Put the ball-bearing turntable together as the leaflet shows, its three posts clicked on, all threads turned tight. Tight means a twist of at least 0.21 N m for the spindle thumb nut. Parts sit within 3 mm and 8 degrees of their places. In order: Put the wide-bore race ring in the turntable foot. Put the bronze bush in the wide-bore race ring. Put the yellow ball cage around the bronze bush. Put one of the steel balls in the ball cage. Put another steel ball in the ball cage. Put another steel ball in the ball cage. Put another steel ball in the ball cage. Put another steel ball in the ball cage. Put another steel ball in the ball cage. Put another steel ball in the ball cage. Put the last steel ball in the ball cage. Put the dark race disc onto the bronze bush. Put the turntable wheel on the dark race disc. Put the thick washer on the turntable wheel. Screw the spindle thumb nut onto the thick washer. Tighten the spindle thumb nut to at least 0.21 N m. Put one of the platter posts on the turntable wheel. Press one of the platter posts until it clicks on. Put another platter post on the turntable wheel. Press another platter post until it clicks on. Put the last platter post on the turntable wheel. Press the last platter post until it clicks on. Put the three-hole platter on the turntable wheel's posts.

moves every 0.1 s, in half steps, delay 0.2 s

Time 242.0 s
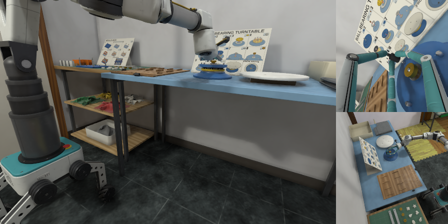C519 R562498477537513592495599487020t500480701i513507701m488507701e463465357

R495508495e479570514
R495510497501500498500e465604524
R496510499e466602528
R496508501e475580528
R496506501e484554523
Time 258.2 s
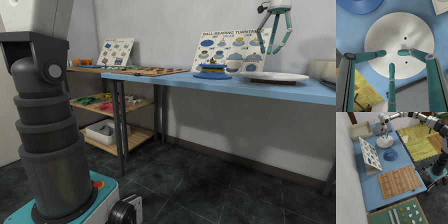C519 R609492431497600499600503503032t500478699i520511700m480511700e563427352

R472492483502396499500
R472490483502400499500
R474490482504406499500
R477492484502412499500
R479492483502418499500
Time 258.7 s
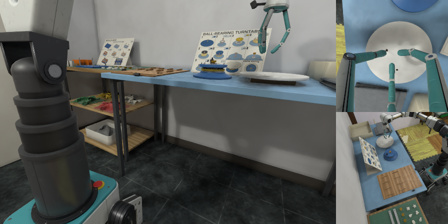C519 R605492428498600499574502567032t500478699i520511700m480511700e563429347

R479492485501424498500
R480492487501430498500
R482492488501438498500
R485492490500448500500
R487492491500456500500
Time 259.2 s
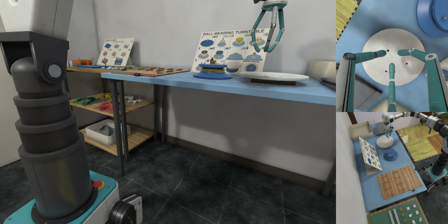C519 R601491425499600500529500596032t500478699i520511700m480511700e563430342

R490494493500466500500
R492494494499474498500
hold
hold
hold
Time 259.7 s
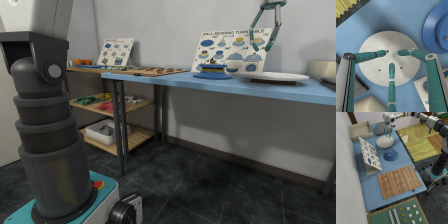C519 R599490424500600500503500600032t500478699i520511700m480511700e563431340

hold
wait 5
R474500505501480504500
R449504512504458505500
R416510519505432509500
R395514525505414511500
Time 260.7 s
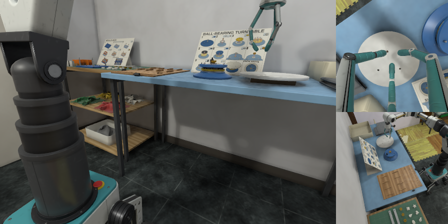C519 R598490424499600500497500600032t500478699i520511700m480511700e563431339

R379516529506402513500
R374518531506396513500e502498508
R376518531508396512500e502496514
R379516529508396512500e503494524
R383516528506396515500
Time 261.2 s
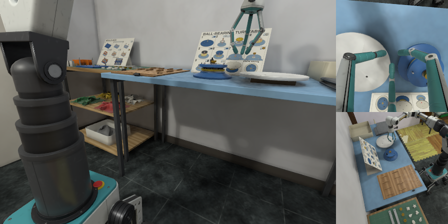C519 R577494429492600501442495581032t500478699i520511700m480511700e562431339

R384516530504396515500
R376518532500396515500
R373518535497396513500
R371518538496394514500e501494593
R376518541494394514500e497494602
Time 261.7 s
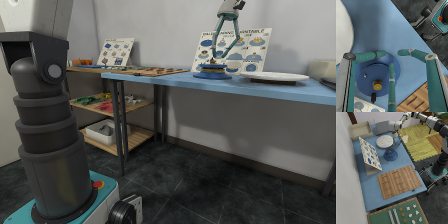C519 R554497435484599495404486524032t500478699i520511700m480511700e563430345

R383516543491394511500e491490617
R384516547490396509500e484492627
R385516551490396507500e474496638
R385518555488396508500e465500643
R384518553487394506500e455502645
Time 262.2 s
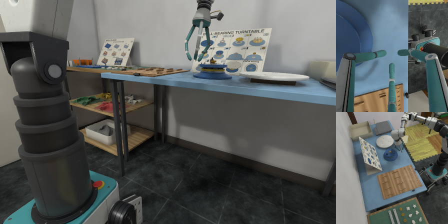C519 R531501442486597478413478456032t500478699i520511700m480511700e562429366

R382516554486394502500
R374518548487394499500e433496645
R367518543487396497500e419476643
R365518536489396497500e407454636
R368516526490398494500e405458622
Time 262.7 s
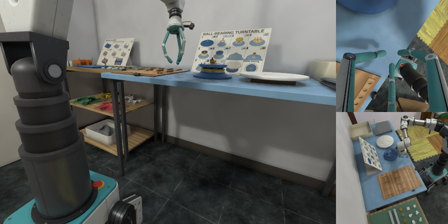C519 R509505452505594465463470412032t500478699i520511700m480511700e553428395

R372516517492398492500e396450612
R374516508493398490500e395456600
R369518506494396487500e390468595
R365518500494396487500e384488590
R363520499494396487500e374484585
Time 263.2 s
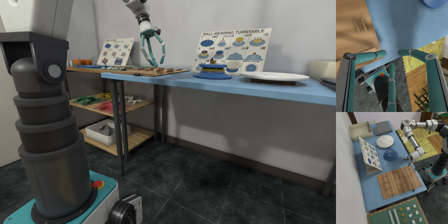C519 R486508457533590472525463411032t500478699i520511700m480511700e533419420

R368520497495400489500e370470571
R383516497495412489500
R402512498495426491500
R429510497496444495500
R452508499497462497500
